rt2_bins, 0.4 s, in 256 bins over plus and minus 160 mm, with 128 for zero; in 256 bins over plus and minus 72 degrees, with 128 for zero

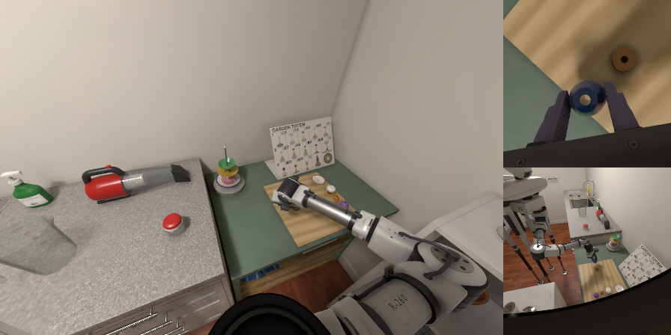R 754 -17 68, 44 -1 -90, -4 -100 0, 40. Base. Head 14 40. Camera 252 20 696, 74 18 -65, 23 -97 0

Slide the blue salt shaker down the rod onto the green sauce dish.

0 144 175 173 128 128 134 253 128 128 128 128 128
